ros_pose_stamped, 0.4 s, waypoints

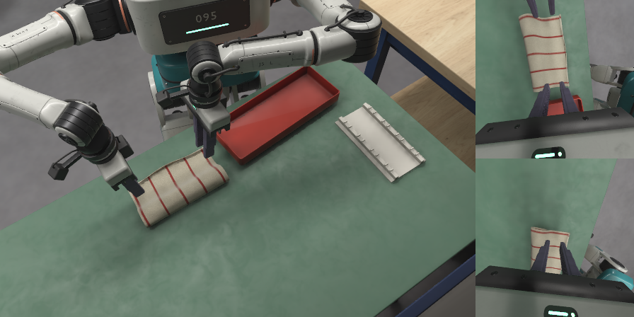R 421 -242 933, -4 12 -99, -95 -31 0, 26. L 365 -69 934, 4 -12 -99, -95 -31 0, 26. Camera 922 -88 1763, -52 9 -85, 24 97 -5
right_pose: {position: {x: 0.4213, y: -0.2421, z: 0.9328}, orientation: {x: -0.809, y: 0.585, z: 0.051, w: 0.035}}
right_gripper: {position: 0.0262}
left_pose: {position: {x: 0.3651, y: -0.0694, z: 0.9335}, orientation: {x: 0.809, y: -0.585, z: 0.051, w: 0.039}}
left_gripper: {position: 0.0261}

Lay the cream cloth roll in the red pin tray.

right_pose: {position: {x: 0.4516, y: -0.2367, z: 0.9360}, orientation: {x: -0.809, y: 0.585, z: 0.049, w: 0.037}}
left_pose: {position: {x: 0.3919, y: -0.0559, z: 0.9361}, orientation: {x: 0.809, y: -0.585, z: 0.050, w: 0.038}}
